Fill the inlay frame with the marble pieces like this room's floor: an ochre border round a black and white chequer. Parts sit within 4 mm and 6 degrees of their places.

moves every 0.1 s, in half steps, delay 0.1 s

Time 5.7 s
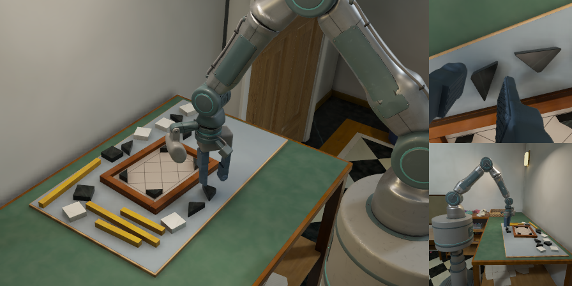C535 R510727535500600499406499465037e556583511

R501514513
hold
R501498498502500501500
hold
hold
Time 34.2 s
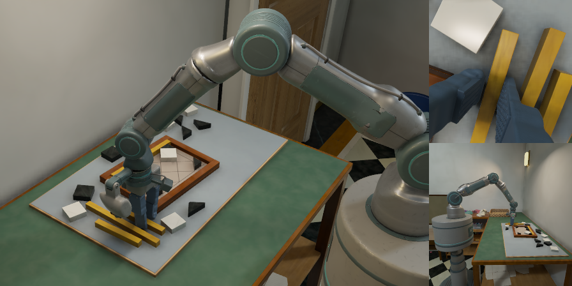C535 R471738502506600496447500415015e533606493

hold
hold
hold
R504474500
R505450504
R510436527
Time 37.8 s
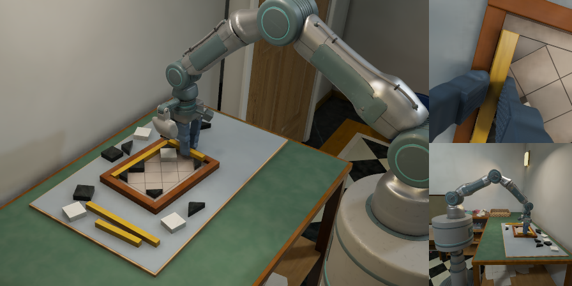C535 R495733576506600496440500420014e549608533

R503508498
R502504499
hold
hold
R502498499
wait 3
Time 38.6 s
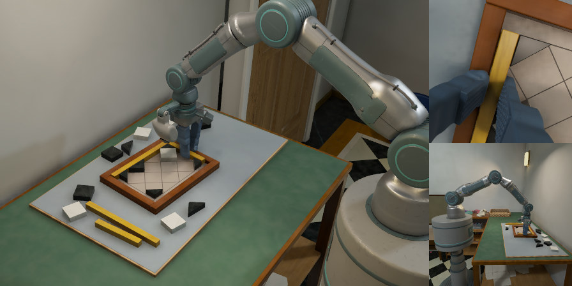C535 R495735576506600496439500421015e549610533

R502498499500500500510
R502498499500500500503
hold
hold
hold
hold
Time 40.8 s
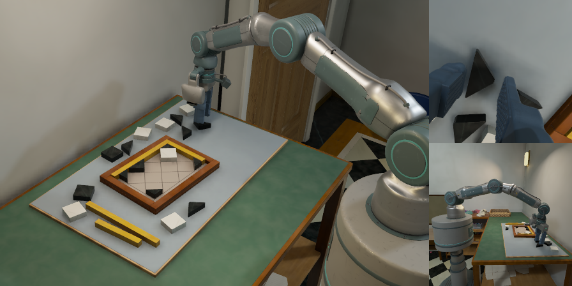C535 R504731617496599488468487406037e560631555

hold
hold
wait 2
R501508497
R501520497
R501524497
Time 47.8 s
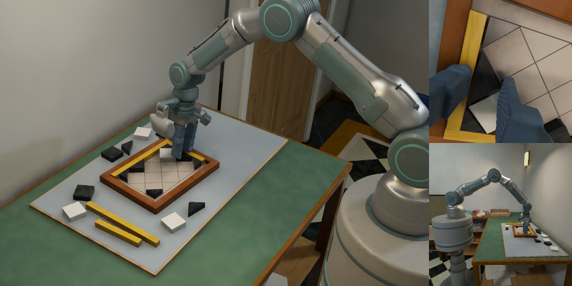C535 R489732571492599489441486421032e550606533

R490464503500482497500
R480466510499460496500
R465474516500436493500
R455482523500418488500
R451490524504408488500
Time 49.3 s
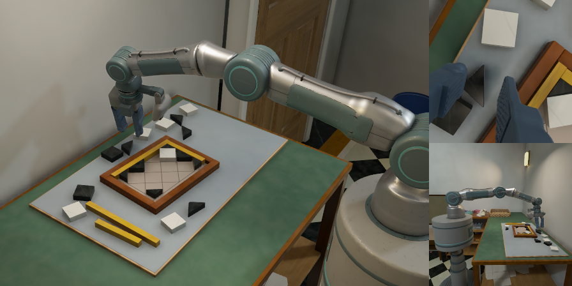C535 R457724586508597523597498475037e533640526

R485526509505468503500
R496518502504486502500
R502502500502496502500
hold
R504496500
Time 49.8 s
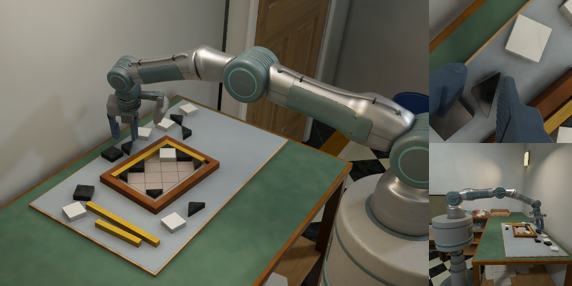C535 R454729588501596527600500496037e533640526

hold
R504500498
R504512498
R504528498
R504534498
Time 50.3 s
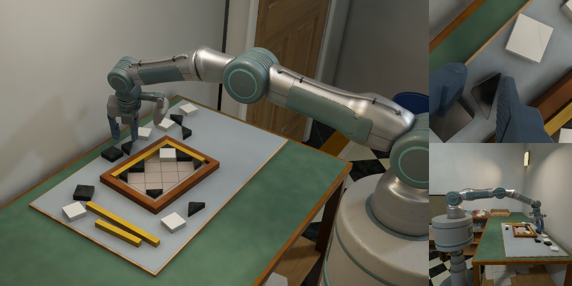C535 R454731588501596527600500495037e533641526

R504526498
R502516498
R502508498
hold
hold
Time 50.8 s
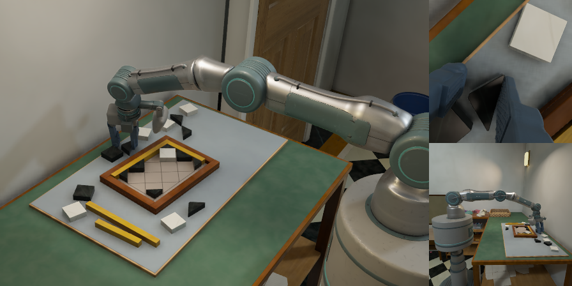C535 R454737588501596527600500495037e532647526

R504496498500500500484
hold
hold
hold
hold
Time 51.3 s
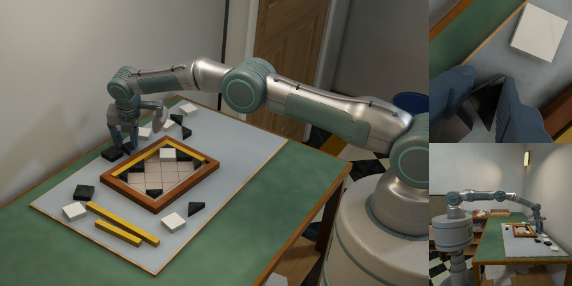C535 R454737588502596527600500495028e532648526

hold
R504496498500500500504
R504492498
R504472498
R508450496
R519438479500508502500
R536444458500516500500
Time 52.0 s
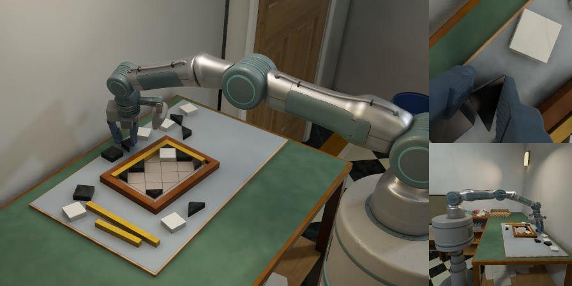C535 R454733588501596527600500495029e533643526

R556456430500526500500
R570470413500532498500
R576484403500536498500
R579492401498538498500
R578498403498538499500
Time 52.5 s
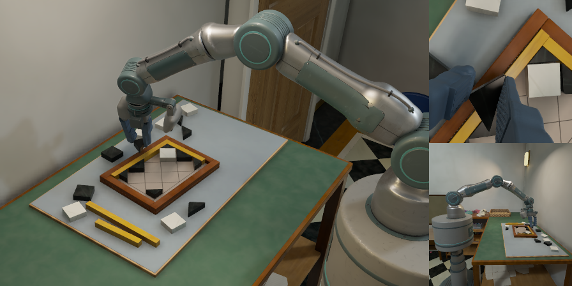C535 R467723571507596527596501473029e537613517

R576498404497536499500
R571506412498534496500
R562514423498530496500
R543526447497522499500
R527530468497512499500
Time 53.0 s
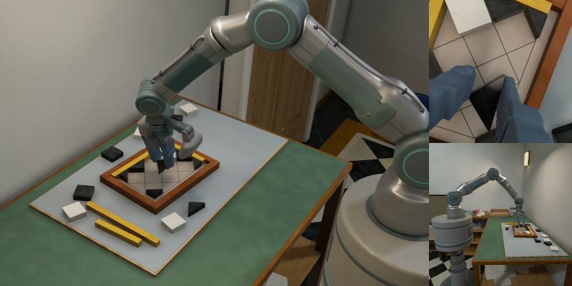C535 R487725546516596523582500443029e541598506

R514522485499506498500
R506506495500502500500
hold
R503496500
hold
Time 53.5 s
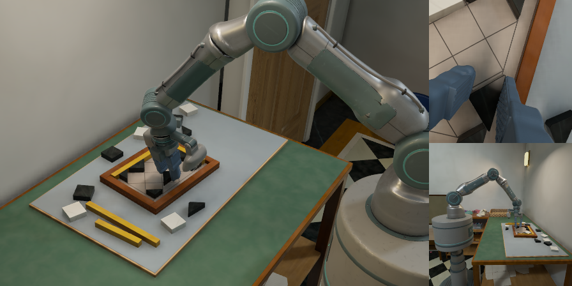C535 R489729543517596521580499440029e540599506

R502504499
R502510499
R502516499
R503516500500500500509
R503516500
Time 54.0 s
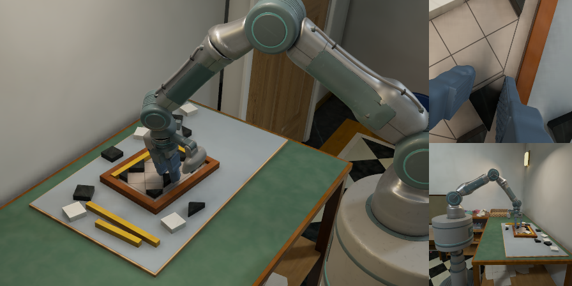C535 R489732543517596521580499440029e539601506

R503514500
R503508500
R503504500498500501510
hold
R503498500500500500500
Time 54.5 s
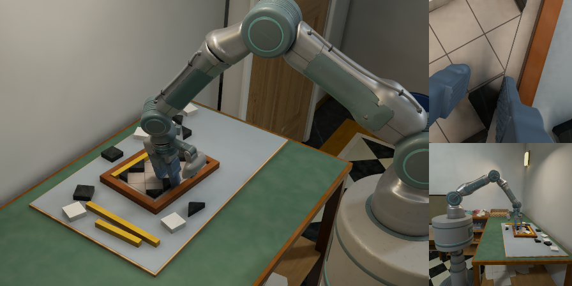C535 R489735543517596521580499440040e538603507

hold
hold
R502498499500500500492
hold
hold
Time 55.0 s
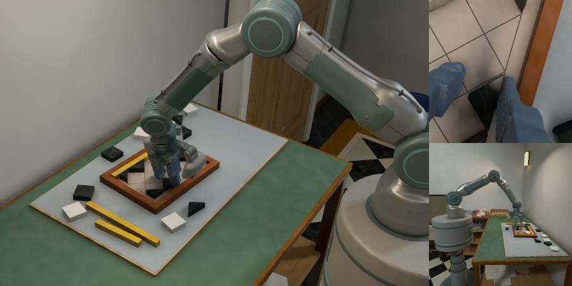C535 R489735543517596521580499440038e538603507

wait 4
R506496501
hold
hold
hold
R503474500500500500504
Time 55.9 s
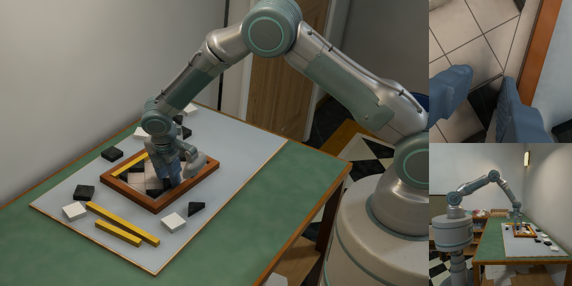C535 R489735543517596521580499440031e538603507

R500452497498502501492
R488446487497516502500
R474458472492532503500
R451472455488552504500
R437482444483568505500
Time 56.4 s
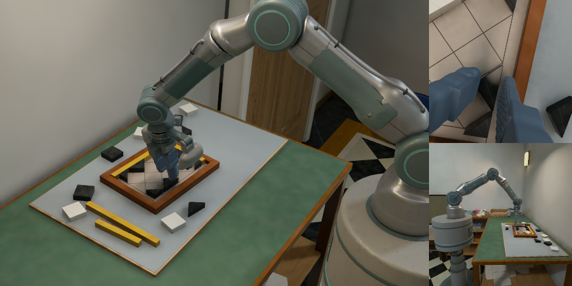C535 R485725539518597515570498428023e539600505

R430492437481576510500
R430498436482578512500
R431500435486578515500
R431500435488578517500
R430498435488578520500
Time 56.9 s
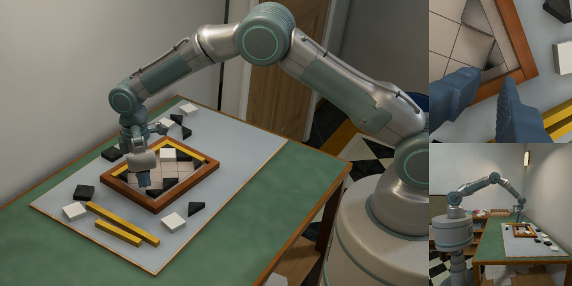C535 R468724524512599492516490402023e535607505

R430498435491578522500
R438504442494570521500
R447514451496560517500
R461528465499544513500
R479536479500528509500
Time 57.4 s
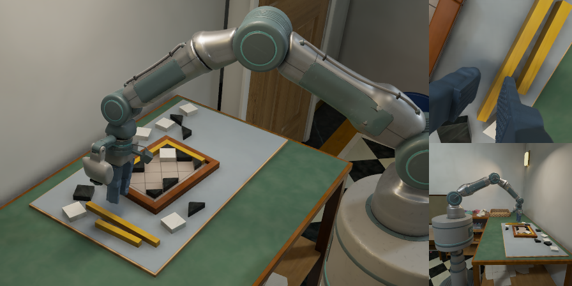C535 R450726508487598485453481414023e533608498

R492524491
R499508498499504503500
hold
hold
R503508501501500502500
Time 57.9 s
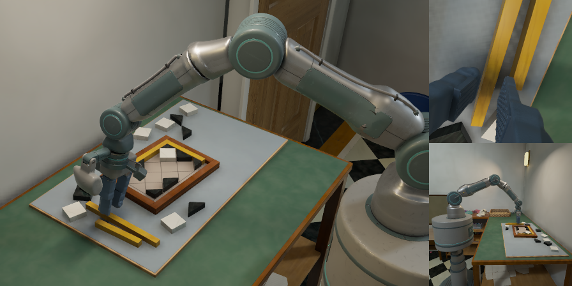C535 R447731506483598487446480418023e532610497

R503522501
R503526501
R503518501
R503510501
R503506501
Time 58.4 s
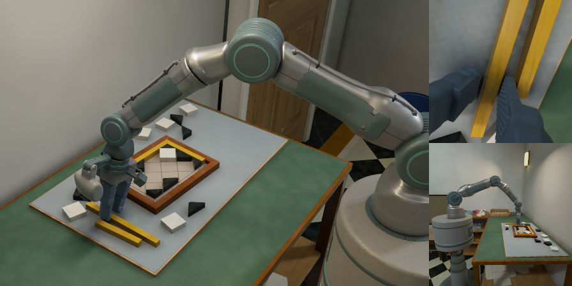C535 R447736506483598487446480418023e530613497

hold
hold
R503496501500500500486
hold
hold
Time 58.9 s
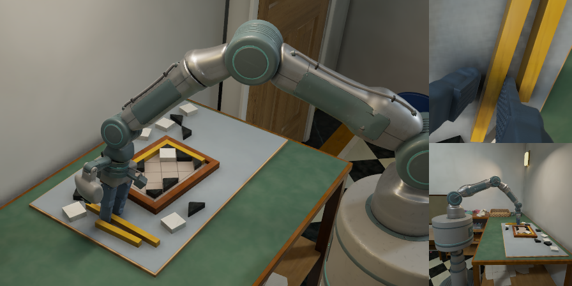C535 R447737506483598487446480418023e530614497

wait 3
R503496501500500500495
hold
hold
R503472501
R505448504498502501500
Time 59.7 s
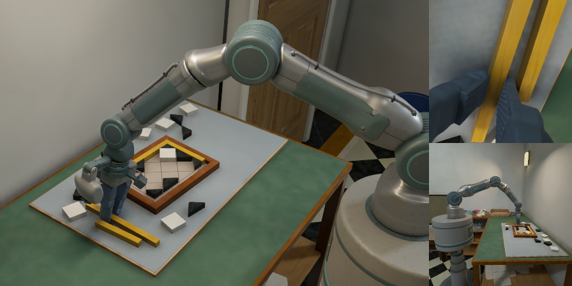C535 R447737506483598487446480418014e530614497

R517436515498514501500
R536444531500530500500
R555456551500548500500
R569468567500560500500
R577484573500568500500
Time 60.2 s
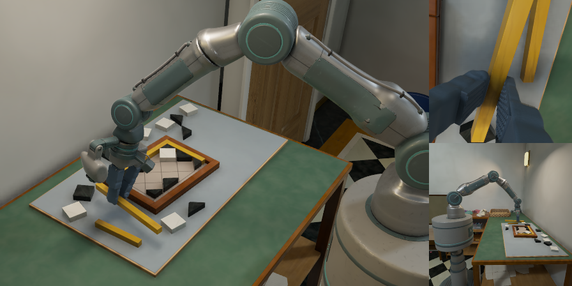C535 R454725512480598491431479431014e537601499

R578492573500570500500
R576498572500570500500
R577496574500568500500
R577498574500568500500
R578496573500568500500
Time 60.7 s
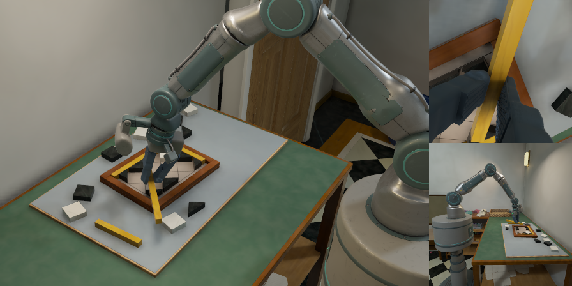C535 R475723533477597505403478490014e549589507

R576498572500570500500
R575498573502568500500
R568506567502562500500
R559516558502554499500
R543526539501540497500
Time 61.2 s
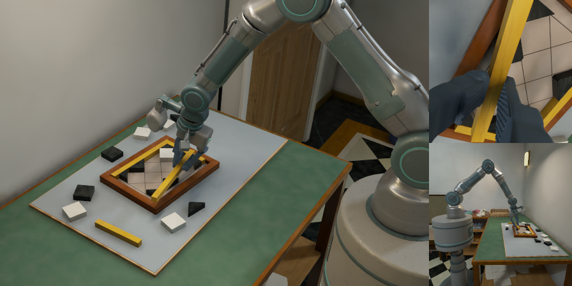C535 R492724550482597516412477541014e554586512

R526526524500524500500
R512516511500512500500
hold
hold
hold
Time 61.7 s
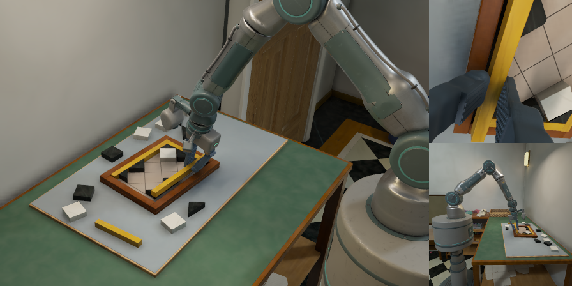C535 R499729556487597519422478559014e554588516

hold
hold
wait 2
R502504499
R502510499
R502514499
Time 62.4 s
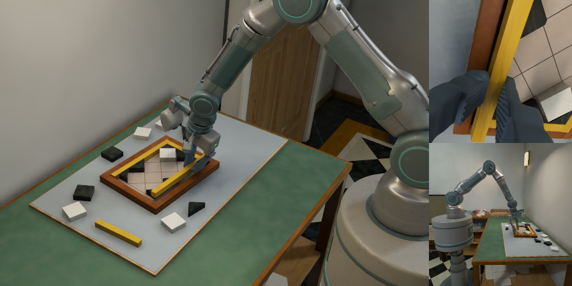C535 R498730556487597519422478559014e553589516

R502512499500500500509
R503512498
R503510498
hold
hold
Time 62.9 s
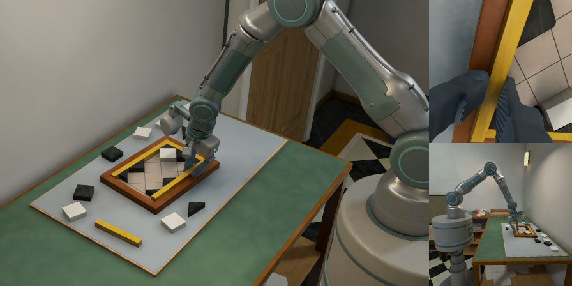C535 R498734556487597519422478559015e551591517

hold
R502498499
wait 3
R502496499500500500510
R502496499500500500503
hold
hold
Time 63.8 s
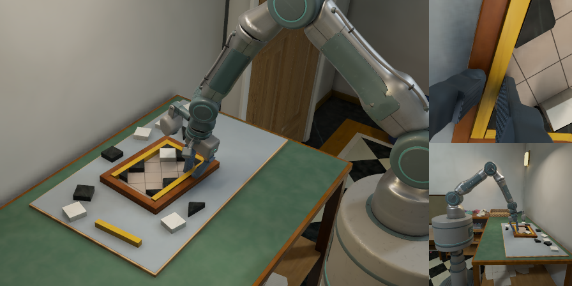C535 R498733556487597519422478559022e552591517

hold
hold
hold
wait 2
R501480502500500500503
R498462497500498500505
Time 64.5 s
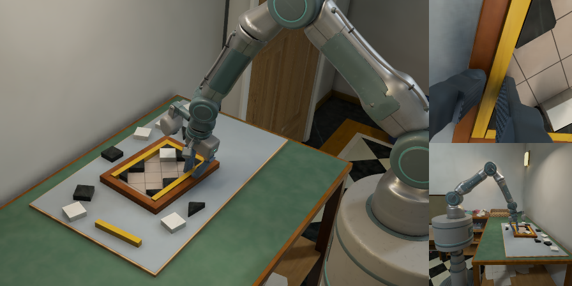C535 R498733555487597519422478559018e551591517

R486458478499482498500
R471466452496464498500
R451476422494442495500
R436482399493424492500
R427490386495414489500
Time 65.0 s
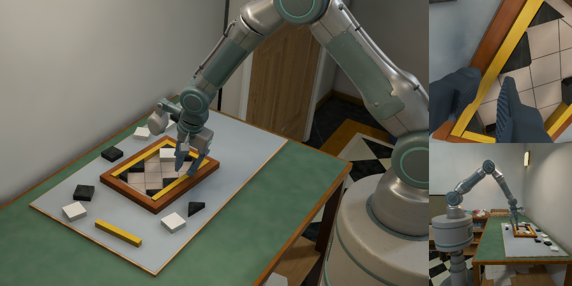C535 R488725541485598510405483525023e551587509

R429496385495412489500
R429500385497414488500
R428498386497414490500
R428498385500414490500
R431500389502414490500
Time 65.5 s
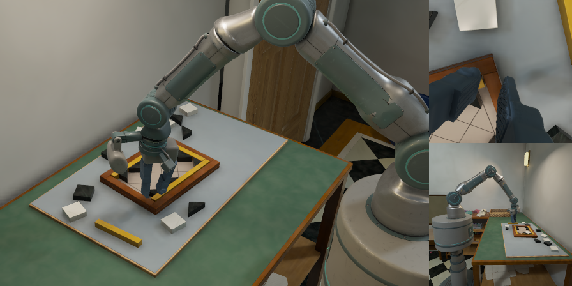C535 R471724514492600499410492458023e543593499

R436508397502422492500
R446516414502434494500
R462528440502452496500
R478532464500470497500
R492522484500486500500
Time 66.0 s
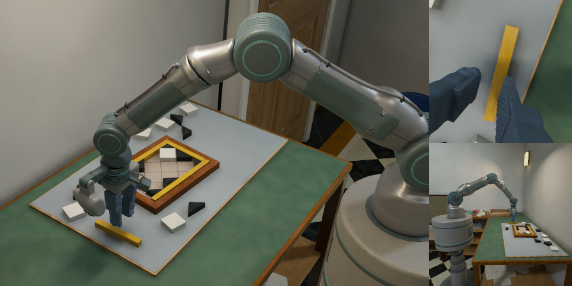C535 R457729492500600500448500414023e532605485

R500506496
hold
hold
hold
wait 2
R504496503
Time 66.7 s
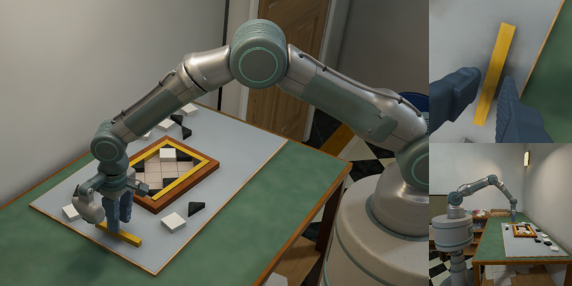C535 R456731491499600500451499413023e531608484

hold
hold
hold
R502510499
R502524499
R503528501
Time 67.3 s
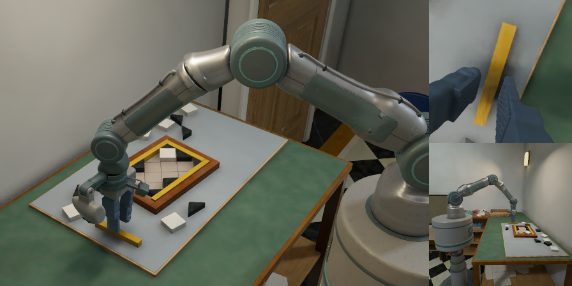C535 R456733491499600500451499413023e530610484

R504522503
R504512503
R504506503
hold
hold
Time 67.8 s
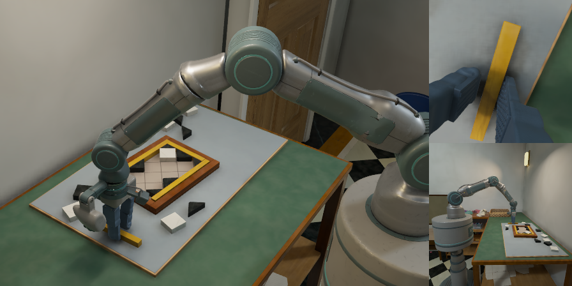C535 R456738491499600500451499413023e529612485

R503498501500500500486
hold
hold
hold
hold
hold
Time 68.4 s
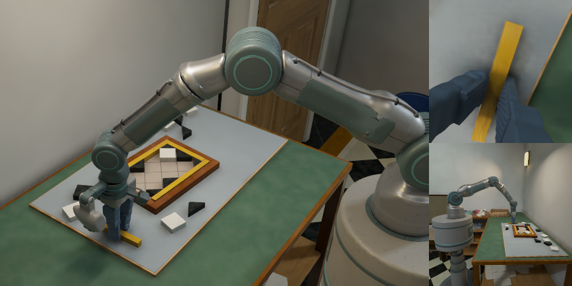C535 R456738492499600500451499413014e529612485

hold
R503496501500500500504
hold
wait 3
R503472501
R503448501500498500500
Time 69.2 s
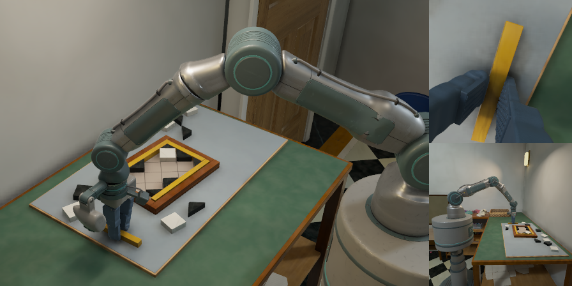C535 R456738492500600500451500413014e529612485

R505436509500482500500
R506444519500464500500
R507462532500440500500
R508478542500424500500
R510486547500414500500
